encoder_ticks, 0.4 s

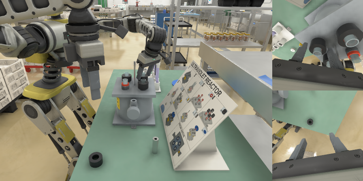R joints 136 65 -121 94 -71 100 -21, 419 -378 328, 0 1 -100, 72 -69 0, 67. L joints 96 9 -96 69 -73 104 -149, 447 48 201, -30 17 -94, -49 -87 0, 58. Torso joints 370. Base. Camera 641 -725 523, -26 85 -45, 96 29 1
3594,2787,673,3117,1241,3186,1814,67,3135,2155,952,2837,1220,3233,354,58,370,0,0,2048

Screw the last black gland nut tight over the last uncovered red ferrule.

3506,2868,666,3223,1203,3063,1540,67,3213,2221,946,2903,1279,3236,390,58,371,0,0,2048
